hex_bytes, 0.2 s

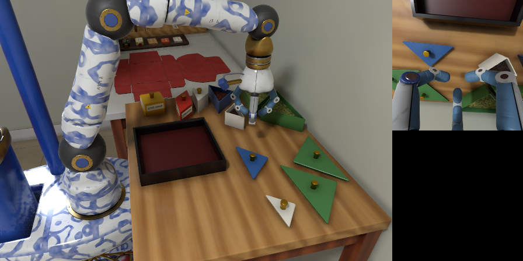R 144 436 700, 0 100 1, 20 -1 98, 32, tips 0 -24 132, 21 11 132, -21 12 132. Base. Camera 1384, -1 56 83, 100 2 0

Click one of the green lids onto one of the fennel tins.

626619819800800800C5F800800800800800800800800800800800800
